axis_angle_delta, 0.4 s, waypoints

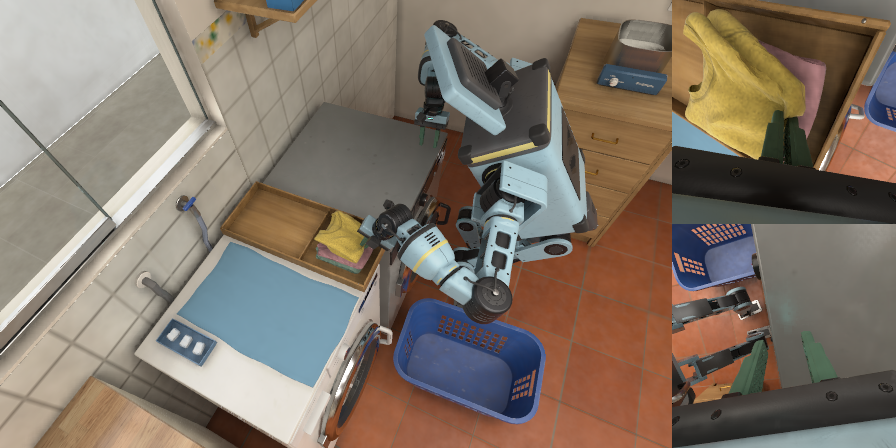R 330 -54 938, -1 27 -96, 99 -12 -4, 40. L 451 413 924, 46 -8 -88, -87 15 -47, 4. Base. Camera 244 1070 2023, 24 -53 -82, -95 -28 -10

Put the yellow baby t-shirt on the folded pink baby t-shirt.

right position: 0.0 0.0 0.0; rotation: -0.74 -0.65 0.18 0.3
left position: -0.2 0.1 -0.1; rotation: 0.04 1.00 0.00 1.9; gripper: 0.0
base: 0.0 0.0 0.0
